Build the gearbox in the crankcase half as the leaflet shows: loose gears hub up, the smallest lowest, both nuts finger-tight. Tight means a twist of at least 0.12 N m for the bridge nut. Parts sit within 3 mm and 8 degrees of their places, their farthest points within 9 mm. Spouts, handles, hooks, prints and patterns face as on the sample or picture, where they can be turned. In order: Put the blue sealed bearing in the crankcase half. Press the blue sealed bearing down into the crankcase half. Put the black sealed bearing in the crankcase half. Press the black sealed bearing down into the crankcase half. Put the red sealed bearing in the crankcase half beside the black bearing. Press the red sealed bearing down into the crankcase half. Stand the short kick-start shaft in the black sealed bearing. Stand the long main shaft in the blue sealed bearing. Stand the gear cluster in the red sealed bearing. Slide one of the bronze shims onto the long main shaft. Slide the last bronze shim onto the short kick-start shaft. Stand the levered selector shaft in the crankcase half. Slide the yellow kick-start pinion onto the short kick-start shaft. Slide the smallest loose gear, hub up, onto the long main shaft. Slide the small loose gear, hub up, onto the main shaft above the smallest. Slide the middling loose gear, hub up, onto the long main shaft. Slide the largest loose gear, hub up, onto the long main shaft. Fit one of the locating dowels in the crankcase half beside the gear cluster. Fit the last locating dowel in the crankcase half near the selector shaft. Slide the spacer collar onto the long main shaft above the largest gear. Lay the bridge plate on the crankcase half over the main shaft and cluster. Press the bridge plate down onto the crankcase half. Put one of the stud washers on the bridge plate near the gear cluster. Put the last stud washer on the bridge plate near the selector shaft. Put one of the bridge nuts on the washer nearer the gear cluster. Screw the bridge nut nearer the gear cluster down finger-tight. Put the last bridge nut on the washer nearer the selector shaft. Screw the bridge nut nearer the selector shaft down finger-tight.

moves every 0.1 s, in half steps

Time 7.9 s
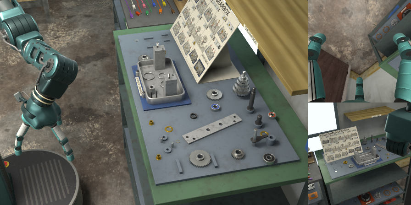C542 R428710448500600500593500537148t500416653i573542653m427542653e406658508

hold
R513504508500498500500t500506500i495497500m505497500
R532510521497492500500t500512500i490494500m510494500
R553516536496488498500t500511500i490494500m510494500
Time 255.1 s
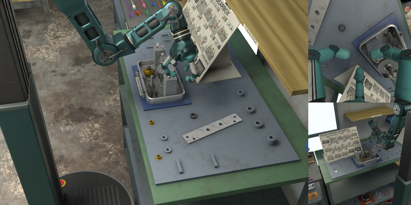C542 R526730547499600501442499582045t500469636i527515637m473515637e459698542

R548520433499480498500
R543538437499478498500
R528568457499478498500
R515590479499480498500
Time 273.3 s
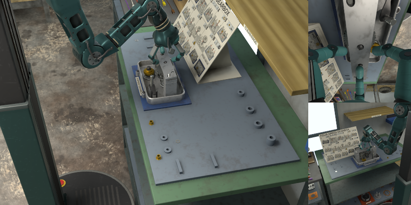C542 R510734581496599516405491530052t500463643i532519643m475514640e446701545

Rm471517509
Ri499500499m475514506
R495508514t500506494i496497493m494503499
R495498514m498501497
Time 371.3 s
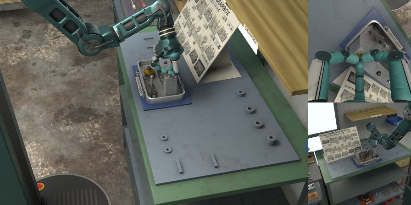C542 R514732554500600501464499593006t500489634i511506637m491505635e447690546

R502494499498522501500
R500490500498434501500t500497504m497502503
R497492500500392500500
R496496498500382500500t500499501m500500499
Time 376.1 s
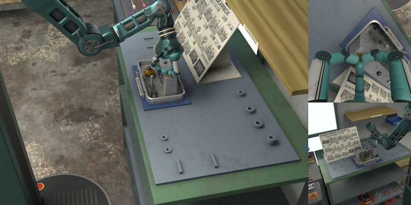C542 R514732554500600501455499589006t500489634i511506637m491505634e447690546

R500494500498522501500t500497504
R497490500498434501500m497502503
R496490498498394501500t500497503m499500501
R496496498500384500500t500499500m501500499
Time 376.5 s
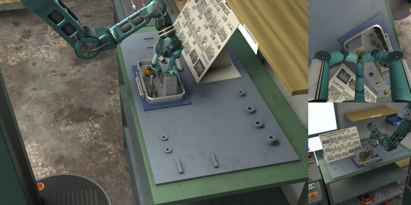C542 R514731554499600500433499575010t500486638i511506637m488507638e444692544

R498506497500382500500t500501499
R500512497499400498500
R503516498499482498500t500501499
R500518500500570500500
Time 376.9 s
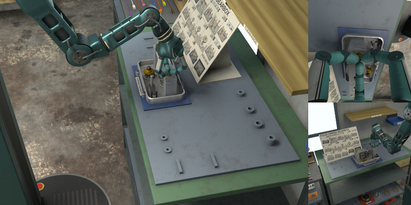C542 R514732554500600500403500526008t500489635i511506637m488507637e438696540

R498516501501610502500
R498512501500620503500m501499500
R498506501498620501500t500498504
R500498500497604502500t500497504
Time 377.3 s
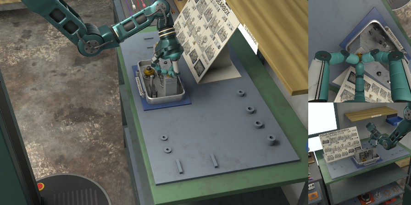C542 R514732554500600501464499593008t500489634i511506637m489507637e447690546

R500492500497522502500t500497505
R497488500498434501500
R496490498500394500500
R495496496500384500500t500499500
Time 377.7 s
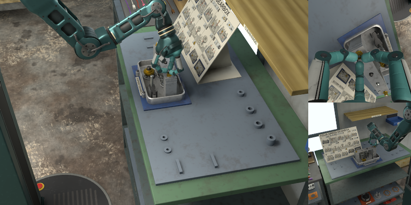C542 R514731554499600500425499566009t500486639i511506637m489506636e444692544

R498500497500384500500t500501498
R502500499502392499500
R504500499500432497500
R502500499499476498500
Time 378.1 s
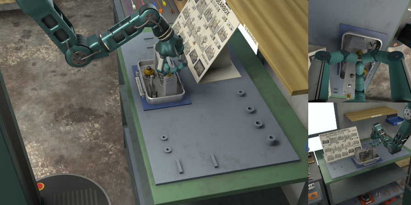C542 R514730554500600500401500511008t500487637i511506637m489506636e437696539

hold
hold
hold
R500504500
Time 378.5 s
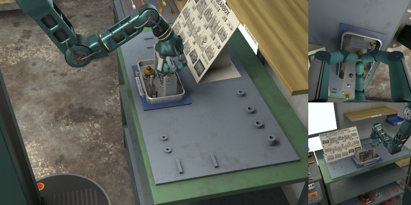C542 R514731554500600500400500509008t500487637i511506637m489506636e437696539

R500510500501498502500
R500514500500506500500
R500516500500550500500
R498518501500594500500
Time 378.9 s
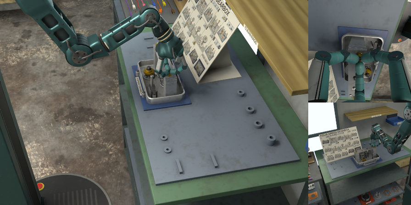C542 R514732554500600501406500533007t500489634i511506637m491505635e437696540

R498518501498614501500
R500514500500618503500t500498503m498501503
R500508500500620503500t500498504
R502500499497602502500
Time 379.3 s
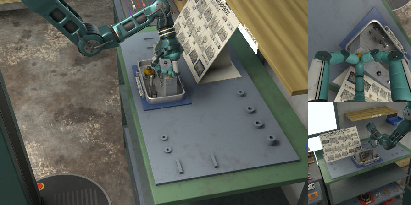C542 R514732554500600501464499593006t500489634i511506637m491505635e447690546

R499494498497520502500t500497505m497502504
R499490498501432502500
R497492500501392502500t500497503m499501501
R496498498500384500500t500498501m501500499
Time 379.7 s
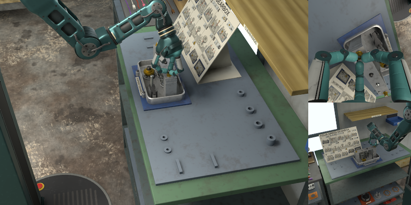C542 R514731554499600500433499574010t500487639i511506637m488507638e444692544

R498506497502382499500t500501499
R502512499502400499500t500501498
R502518499499482498500t500501498
R500520500500570500500
